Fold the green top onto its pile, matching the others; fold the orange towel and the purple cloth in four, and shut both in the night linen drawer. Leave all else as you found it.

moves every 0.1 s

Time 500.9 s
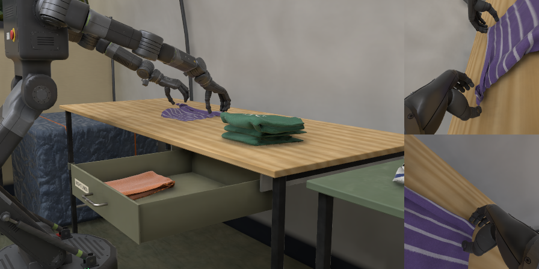C510 R517562755505600505582493557051t515514624i521579625m504579625r487580622l472582609e451493676 L473558815533589532407524529050t515486624i521421625m504421625r487421622l472418609e368482803

hold
hold
L498499498
hold
hold
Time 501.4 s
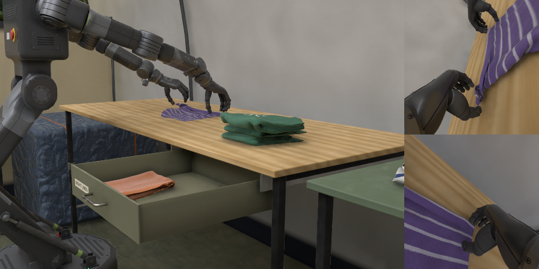C510 R517562755505600505582493557051t515514624i521579625m504579625r487580622l472582609e451493676 L473558815533589532407524529050t515486624i521421625m504421625r487421622l472418609e368482803

hold
R498489498500499499500 L497489498500501501500
R497479497 L496480497499502502500
R497473496501499498500e512487484 L495475497499502502500
R496474496501498499500e511487485 L495477497499502502500
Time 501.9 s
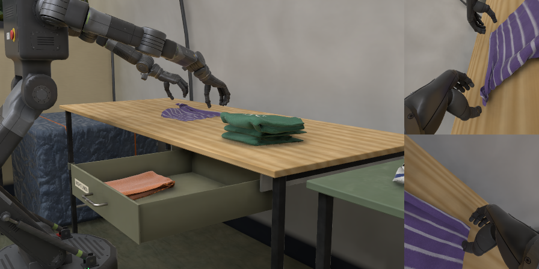C510 R516555755507600505581491558051t515514624i521579625m504579625r487580622l472582609e455490671 L472551814532590530408522531050t515486624i521421625m504421625r487421622l472418609e369473804

R497475497501498499500e509488487 L494477497499502502500
R496476497500497499500 L495477497499502502500
R493479492500494499500 L496481493499503503500e515465487
R490483487500490500500 L497485490498504503500e513473487
R489485483500487501500 L497488487498505504500e508482490
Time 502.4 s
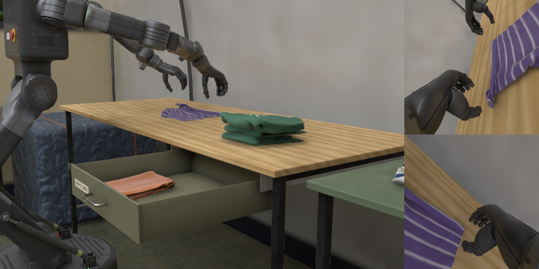C510 R513544751508599506574490567051t515514624i521579625m504579625r487580622l472582609e459485661 L471542812530592527409519536050t515486624i521421625m504421625r487421622l472418609e373456801

R487486483499486501500 L496489488498505504500
R487485483499486501500 L497487488498505504500e504488494
R486486483499485501500 L497488488497505504500e502492497
R486484482500485501500 L497487487497505505500e501493498
R486484482500485501500 L497486487498505505500e500492498
